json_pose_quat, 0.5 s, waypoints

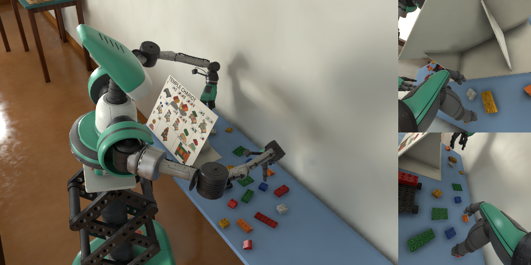R 605 -147 119, 4 -3 -100, 28 96 -2, 89, tips 15 -5 124, 23 99 125, 6 99 125, -10 40 66, -21 39 59. L 510 332 113, 17 -5 -98, 65 75 8, 82, tips 15 2 125, 24 -95 126, 6 -95 125, -10 -40 66, -21 -39 60. Base. Camera -26 -1215 1285, 24 74 -63, 96 -28 3
{"right": {"position": [0.605, -0.147, 0.119], "rotation": [0.022, 0.141, 0.990, -0.013], "gripper": 0.089, "thumb": [0.015, -0.005, 0.124], "index": [0.023, 0.099, 0.125], "middle": [0.006, 0.099, 0.125], "ring": [-0.010, 0.040, 0.066], "little": [-0.021, 0.039, 0.059]}, "left": {"position": [0.510, 0.332, 0.113], "rotation": [0.090, 0.351, 0.932, 0.007], "gripper": 0.082, "thumb": [0.015, 0.002, 0.125], "index": [0.024, -0.095, 0.126], "middle": [0.006, -0.095, 0.125], "ring": [-0.010, -0.040, 0.066], "little": [-0.021, -0.039, 0.060]}, "base": [0.000, 0.000, 0.000]}

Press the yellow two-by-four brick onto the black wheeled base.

{"right": {"position": [0.671, -0.184, 0.072], "rotation": [0.008, 0.489, 0.872, -0.009], "little": [-0.021, 0.040, 0.059]}, "left": {"position": [0.512, 0.357, 0.045], "rotation": [0.099, 0.468, 0.878, -0.001], "thumb": [0.015, 0.001, 0.124], "index": [0.024, -0.094, 0.125], "middle": [0.006, -0.096, 0.125], "ring": [-0.010, -0.040, 0.065], "little": [-0.020, -0.039, 0.060]}}
